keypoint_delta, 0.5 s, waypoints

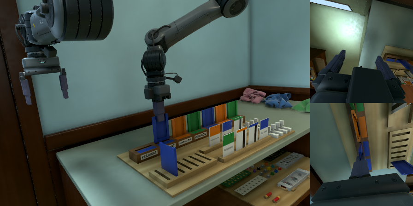R -3 217 789, 0 100 0, 57 0 -82, 1. L -340 90 677, 0 100 0, 82 0 57, 94. Base. Camera 349, -2 20 98, 100 9 0

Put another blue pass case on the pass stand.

R501512501503501497497501504 L499500500 B500500500
